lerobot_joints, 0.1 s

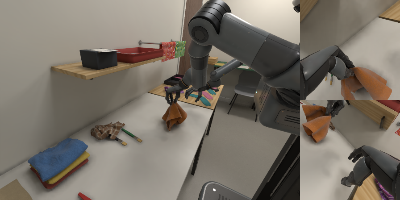R joints 29 106 -61 127 154 5 -67, 473 -320 864, 30 15 -94, 83 44 33, 67, tips 17 5 123, 27 88 124, 6 89 124, -16 88 121. L joints 118 32 -122 116 59 -54 126, 532 -45 936, 1 0 -100, -100 -6 -1, 3, tips 12 -31 124, 24 -48 124, 6 -53 126, -13 -46 120. Torso joints 647. Base. Camera 262 688 1317, 46 -77 -43, -85 -52 2
{"right_j1.pos": 29.0, "right_j2.pos": 106.4, "right_j3.pos": -61.2, "right_j4.pos": 126.7, "right_j5.pos": 154.3, "right_j6.pos": 5.5, "right_j7.pos": -66.6, "right_grip.pos": 69, "right_thumb_x.pos": 17.2, "right_thumb_y.pos": 5.4, "right_thumb_z.pos": 123.2, "right_index_x.pos": 27.4, "right_index_y.pos": 88.3, "right_index_z.pos": 124.2, "right_middle_x.pos": 5.6, "right_middle_y.pos": 88.5, "right_middle_z.pos": 124.4, "right_ring_x.pos": -16.3, "right_ring_y.pos": 88.2, "right_ring_z.pos": 121.3, "left_j1.pos": 118.3, "left_j2.pos": 32.4, "left_j3.pos": -122.1, "left_j4.pos": 116.5, "left_j5.pos": 58.7, "left_j6.pos": -54.1, "left_j7.pos": 125.7, "left_grip.pos": 3, "left_thumb_x.pos": 12.0, "left_thumb_y.pos": -31.3, "left_thumb_z.pos": 124.1, "left_index_x.pos": 23.5, "left_index_y.pos": -47.7, "left_index_z.pos": 124.0, "left_middle_x.pos": 5.6, "left_middle_y.pos": -53.5, "left_middle_z.pos": 126.4, "left_ring_x.pos": -12.5, "left_ring_y.pos": -46.5, "left_ring_z.pos": 120.0, "t1.pos": 647.0, "forward.pos": 0.0, "left.pos": 0.0, "turn_left.pos": 0.0}

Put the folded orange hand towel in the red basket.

{"right_j1.pos": 29.2, "right_j2.pos": 106.6, "right_j3.pos": -61.2, "right_j4.pos": 126.7, "right_j5.pos": 154.6, "right_j6.pos": 5.4, "right_j7.pos": -66.7, "right_grip.pos": 70, "right_thumb_x.pos": 17.0, "right_thumb_y.pos": 5.2, "right_thumb_z.pos": 123.2, "right_index_x.pos": 27.5, "right_index_y.pos": 88.2, "right_index_z.pos": 124.2, "right_middle_x.pos": 5.6, "right_middle_y.pos": 88.8, "right_middle_z.pos": 124.7, "right_ring_x.pos": -15.9, "right_ring_y.pos": 87.4, "right_ring_z.pos": 121.4, "left_j1.pos": 114.7, "left_j2.pos": 29.8, "left_j3.pos": -123.0, "left_j4.pos": 109.0, "left_j5.pos": 59.7, "left_j6.pos": -50.9, "left_j7.pos": 121.9, "left_grip.pos": 0, "left_thumb_x.pos": 23.0, "left_thumb_y.pos": -78.0, "left_thumb_z.pos": 100.0, "left_index_x.pos": 21.8, "left_index_y.pos": -23.6, "left_index_z.pos": 110.3, "left_middle_x.pos": 5.6, "left_middle_y.pos": -37.3, "left_middle_z.pos": 117.0, "left_ring_x.pos": -11.9, "left_ring_y.pos": -42.4, "left_ring_z.pos": 118.0, "t1.pos": 645.8, "forward.pos": -0.1, "left.pos": 0.0, "turn_left.pos": 0.0}
